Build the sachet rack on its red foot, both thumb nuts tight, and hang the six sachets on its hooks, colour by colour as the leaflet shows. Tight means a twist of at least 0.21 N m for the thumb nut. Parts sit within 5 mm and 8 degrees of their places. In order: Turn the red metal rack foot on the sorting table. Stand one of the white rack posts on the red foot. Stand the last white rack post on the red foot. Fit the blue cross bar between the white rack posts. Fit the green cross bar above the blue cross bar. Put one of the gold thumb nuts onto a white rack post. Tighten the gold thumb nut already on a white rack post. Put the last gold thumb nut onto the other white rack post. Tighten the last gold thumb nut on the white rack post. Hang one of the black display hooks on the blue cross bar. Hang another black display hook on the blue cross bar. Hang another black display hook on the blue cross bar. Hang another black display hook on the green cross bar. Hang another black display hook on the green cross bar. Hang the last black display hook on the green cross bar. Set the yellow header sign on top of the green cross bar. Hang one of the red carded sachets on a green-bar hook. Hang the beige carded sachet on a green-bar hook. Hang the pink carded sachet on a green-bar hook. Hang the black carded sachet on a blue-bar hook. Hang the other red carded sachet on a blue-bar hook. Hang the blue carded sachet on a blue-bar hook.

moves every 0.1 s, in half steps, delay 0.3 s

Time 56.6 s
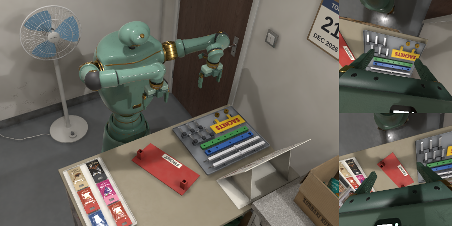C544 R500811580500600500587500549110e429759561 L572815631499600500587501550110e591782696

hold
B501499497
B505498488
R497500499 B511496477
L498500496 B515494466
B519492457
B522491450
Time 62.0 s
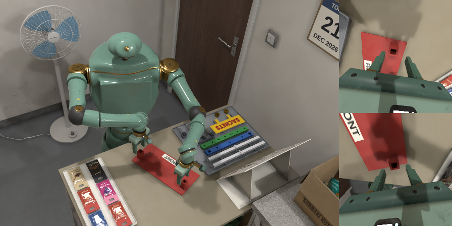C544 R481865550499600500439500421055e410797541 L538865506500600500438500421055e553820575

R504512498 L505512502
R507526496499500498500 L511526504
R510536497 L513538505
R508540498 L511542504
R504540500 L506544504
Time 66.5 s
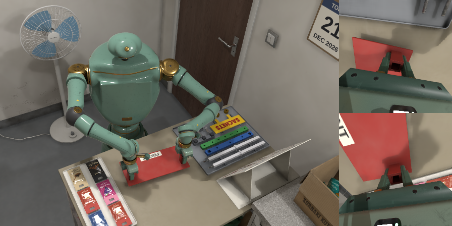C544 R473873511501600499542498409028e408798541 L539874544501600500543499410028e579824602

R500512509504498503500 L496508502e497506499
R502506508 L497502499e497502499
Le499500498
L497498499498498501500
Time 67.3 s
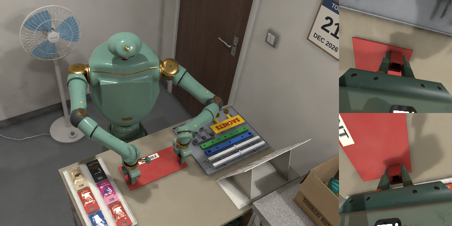C544 R473878509501600499549499413028e411802542 L537880547500600501550500413028e579826604

R500508504500498500500
hold
R496496502 L500496500
R498484501 L501482502
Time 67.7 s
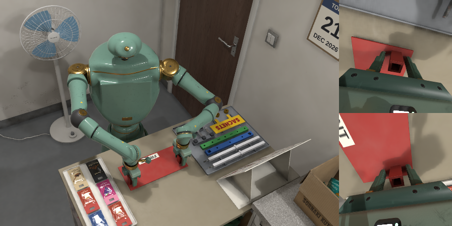C544 R474880510500600500550500413055e412802542 L537881547500600500550500413055e579827604

R499470498 L501466502
R499454498 L501448502
R495444503500502500500 L504436500501500497471
R475440508500506500500 L528438502504502489500
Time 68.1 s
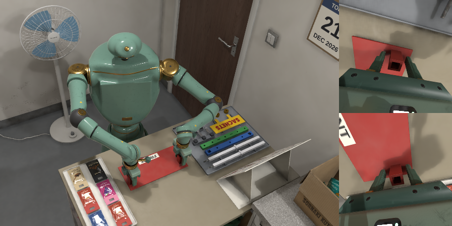C544 R473878510501600500550500413055e411802542 L537878547500600500550500414055e579826604

R447444515501512502500 L558450500506504481500
R417454521501520502500 L596462500507506474500
R396466524500524500500 L621474501509508469500
R384472528500528500500 L634482501510508466500
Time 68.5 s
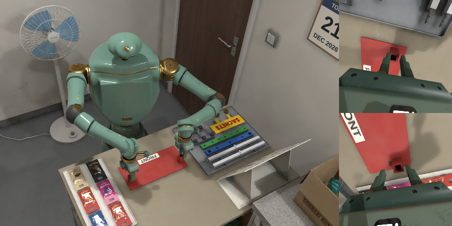C544 R470867511501600500547499412055e407795541 L541866547505600501549499413026e581819603

R383474529503528501500 L635488503512506465500
R382474527503528501500 L639496501514506464500
R384476528501528502500 L637506502515506463500
R384476528501528502500 L635514503518506464500
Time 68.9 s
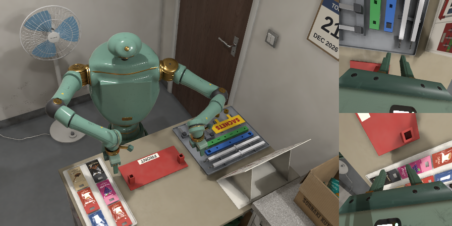C544 R449859515501600499531499405055e386788542 L566862547526596507544495410026e584813606

R383474529503528501500 L633520504520506463500
R384474526503528501500 L620520504519506466500
R385476525501528502500 L604520503516506470500
R384476528501528502500 L577514502513504476500
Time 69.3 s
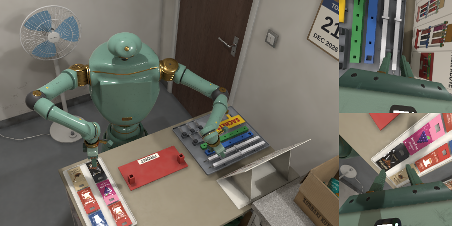C544 R424854521501600499512499401055e362784550 L594863547549586517539496408026e585813607

R384476528501528502500 L550508502507504483500
R382476527501528502500 L524504499
R385476525502528504500 L509502500500502496500
R396478524502526504500
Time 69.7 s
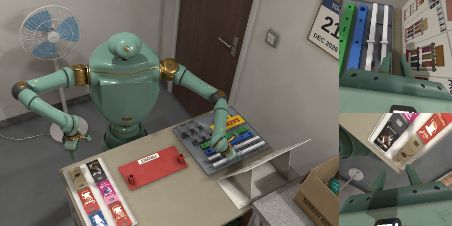C544 R400849526501600499492499400055e342784565 L614867548564573525536500407026e583818606

R410482522503522501500
R434486515501516502500
R455490509501512502500
R476496505
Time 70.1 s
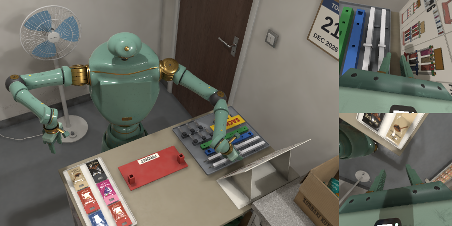C544 R378844531501600499473499404055e328789582 L616867548566571525535500406026e583818605

hold
hold
hold
B499500505
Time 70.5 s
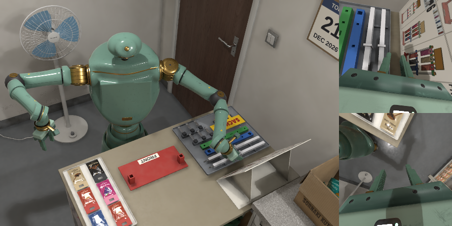C544 R370842532501600500466500406055e324793590 L616867548566571525535500406026e583818605

B497499519
B495498536
B493498549
B493498550
B495498541
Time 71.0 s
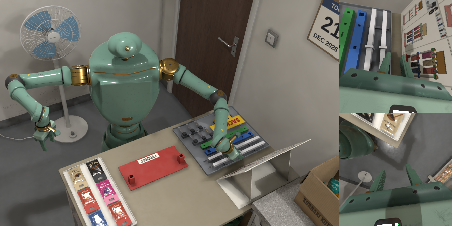C544 R372843531501600500468500405055e325793587 L617867552566571526537500407026e584818609

B497499523
R497500499
hold
hold
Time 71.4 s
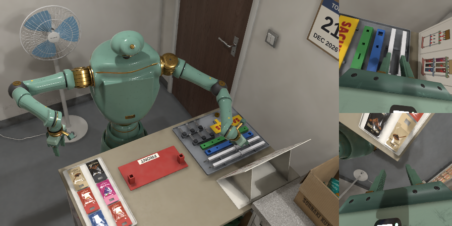C544 R387842524500600500481500402055e333793573 L628867578562571534549500413026e587818629

L504508503
L507518505
L508522507
L508520507
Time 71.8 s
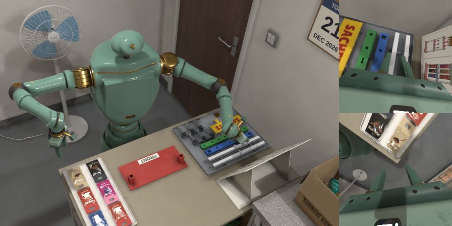C544 R389842523501600500483500401055e334793572 L629867580561571535550500413026e587818631

L505512506
L502504504
hold
hold
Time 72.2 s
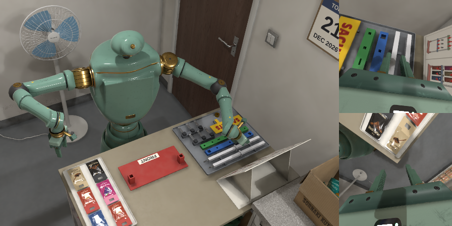C544 R389842523501600500483500402055e334793572 L630871581561571535550500413026e586820632

hold
hold
hold
L501500502
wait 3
L505502506500498500500
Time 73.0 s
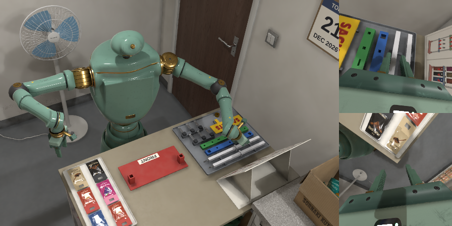C544 R389842523501600500483500402055e334793572 L631872581561571535550500413026e586820632

L512506512
L512512512
L509516509
L507518505
L506518504
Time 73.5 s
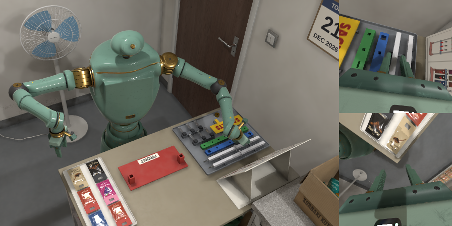C544 R388842523501600500483500402055e334793572 L632873583561571536551500414026e587820632

L506518504
L506516504
L506514504
L504512503
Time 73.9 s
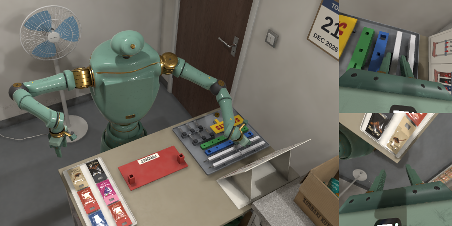C544 R389842523501600500483500402055e334793572 L634877584561571536551500414026e586821633

L502508504
hold
hold
L500498500498500501474
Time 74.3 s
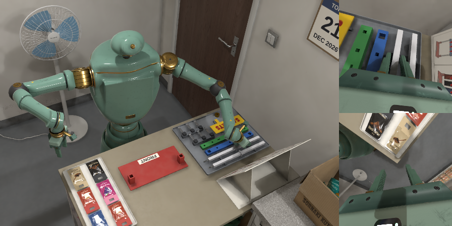C544 R389842523501600500483500402055e334793572 L635880584561571536551500414026e586823632

hold
hold
L500498500500500500500
L498496501
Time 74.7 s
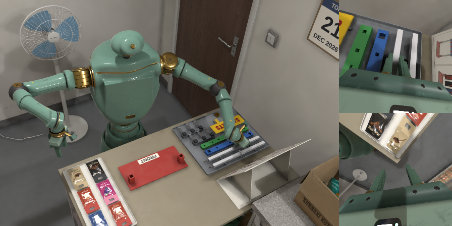C544 R389842523501600500483500402055e334793572 L635880585561571536551500414016e586823633

L498486501
L500474500
L500460500
L498452501
L498450501
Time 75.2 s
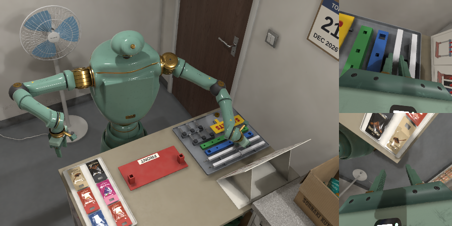C544 R389842523501600500483500402055e334793572 L635879585561571536551500414016e586822633

L501458502
L500474500
hold
hold
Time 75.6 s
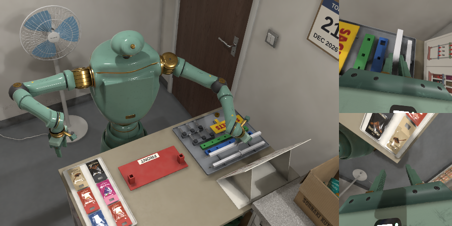C544 R389842523501600500483500402055e334793572 L635871585561571535551499414016e587819634

hold
L485496496496500506500
L469492491492500515500
L446486482487500524500
L424482473482500531500
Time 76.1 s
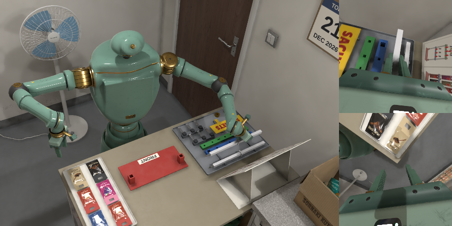C544 R389842523501600500483500402055e334793572 L635867585561571536551500414016e588818635

L400476464477500540500
L383470457475500548500
L375468454474500551500
L372466453472500552500
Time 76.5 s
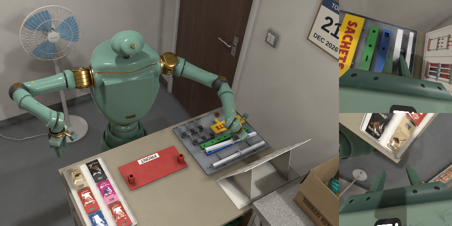C544 R389842523501600500483500402055e334793572 L625865581550582529551499414016e589816636

L371466454472500552500
L371464454472500552500
L370462453471500554500
L372460452471500554500
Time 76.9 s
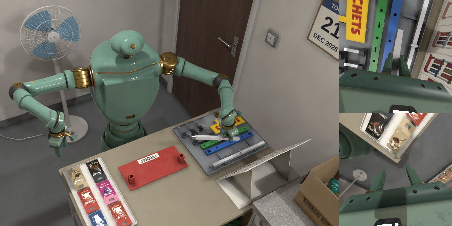C544 R389842523501600500483500402055e334793572 L600860571520597511550500414016e589813636

L370458453470500553500
L371458454470502553500
L374456457472502552500
L379456457474500551500
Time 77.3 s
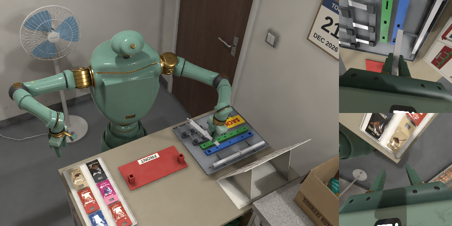C544 R389842523501600500483500402055e334793572 L573852561484598491551500414016e589813636

L395468463475500544500
L418484469479500535500
L451506482486500522500
L479524493
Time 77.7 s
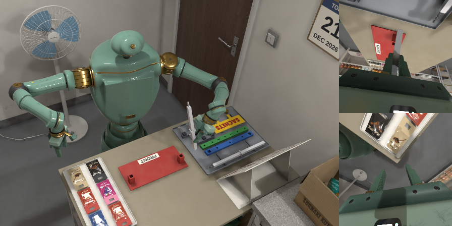C544 R389842523501600500483500402055e334793572 L547844551451583473550501413016e587819634

L496520500
hold
hold
hold
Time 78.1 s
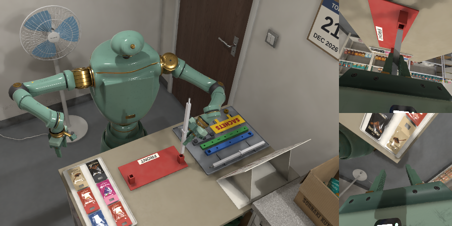C544 R389842523501600500483500402055e334793572 L536845546438571465550500413016e585826633

L500500500
L499504498
L497508499
L497510499
L497510499
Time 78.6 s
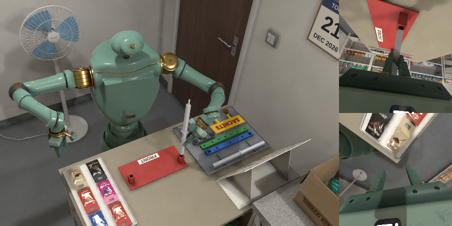C544 R389842523501600500483500402055e334793572 L536846546439571465550500413016e585826633

L500510500
L500508500
L501508502
L501510502
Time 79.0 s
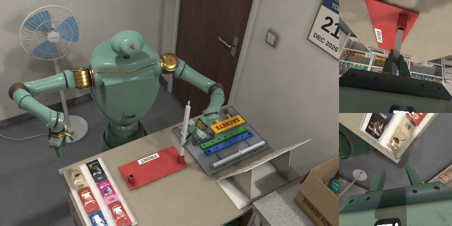C544 R389842523501600500483500402055e334793572 L536849546438571465550500413016e584827633

L501510502
L498510501
L498510501
L500510500
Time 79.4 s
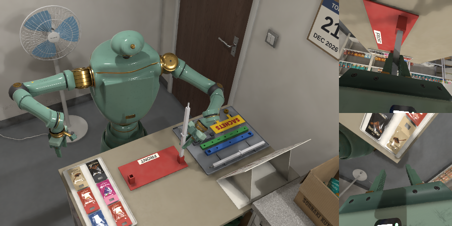C544 R389842523501600500483500402055e334793572 L536851546438571465550500413016e584829634

L501508502
L501508502
L501510502
L498510501
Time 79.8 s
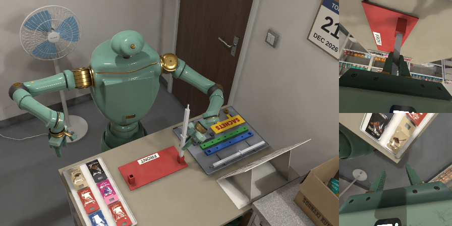C544 R389842523501600500483500402055e334793572 L536853546438571465550500413016e584830634

L498510501
L501508502
L501510502
L500510500
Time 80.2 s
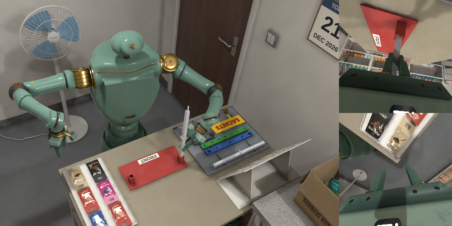C544 R389842523501600500483500402055e334793572 L536856546438571465550500413016e583831634

L498510501
L501508502
L501508502
L500510500
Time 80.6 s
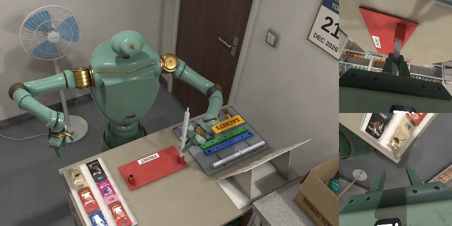C544 R389842523501600500483500402055e334793572 L536858546438571465550500413016e583832635

L498510501
L498508501
L501508502
L501508502
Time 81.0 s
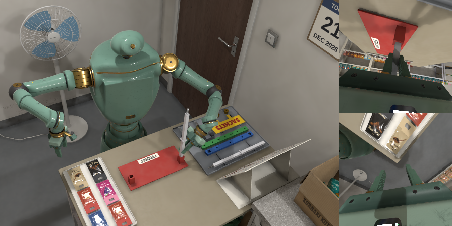C544 R389842523501600500483500402055e334793572 L536860546438571465550500413016e582833635

hold
L500508500
hold
hold
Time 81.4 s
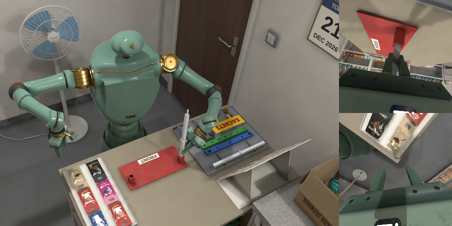C544 R388842523501600500483500402055e334793572 L536862546438570464550500413016e582833635

L500498500500500500500
hold
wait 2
L500500500500500500520
hold
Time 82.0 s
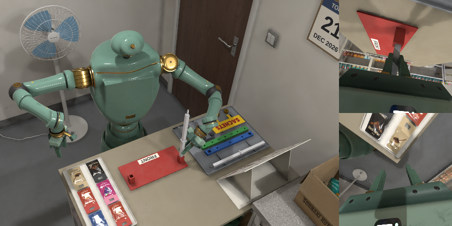C544 R389843523501600500483500402055e334793572 L536862546438570465550500413016e582833635

hold
hold
hold
hold
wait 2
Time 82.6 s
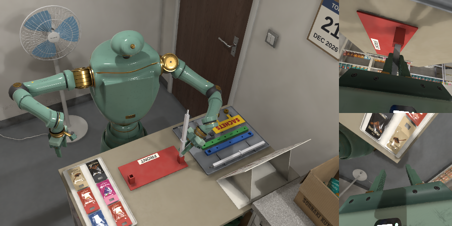C544 R388842523501600500483500402055e334793572 L536862546438570465550500413017e582833635

hold
L508496507
L518492514
L529486519
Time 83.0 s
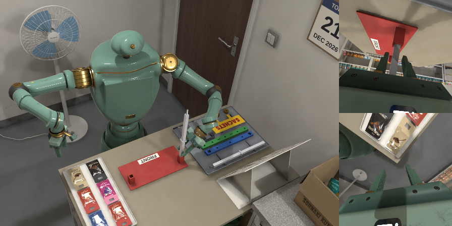C544 R388842523501600500483500402055e334793572 L536862546438570465550500413036e582833635

L538480524500500500490
L558482527505500493500
L578488531511500481500
L602500530519500466500
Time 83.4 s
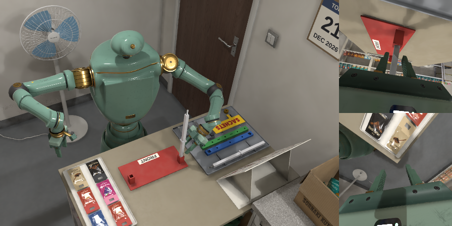C544 R389842523501600500483500402055e334793572 L540860549438570465550500413033e584832638

L619516529527500451500
L634522528534500441500
L638522528535500436500
L644520530537500435500
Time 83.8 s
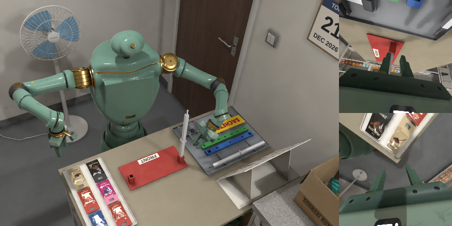C544 R389842523501600500483500402055e334793572 L558859555451583472550500413026e587825641

L644516530536500433500
L644514530536498433500
L641512529536498433500
L642510531536500433500
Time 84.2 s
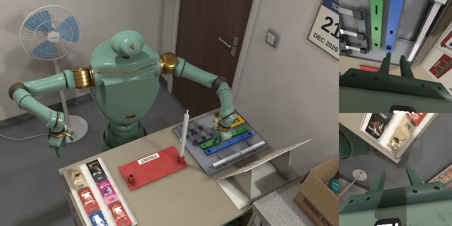C544 R388842523501600500483500402055e334793572 L587863561492600496550501413026e588818635

L639506530534500434500
L624508526532500442500
L604510522527500451500
L572518516516502465500
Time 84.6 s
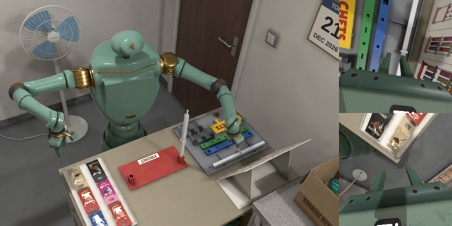C544 R389842523501600500483500402055e334793572 L616866568536591522551501414026e586816628

L543526510508502480500
L519522506
hold
hold
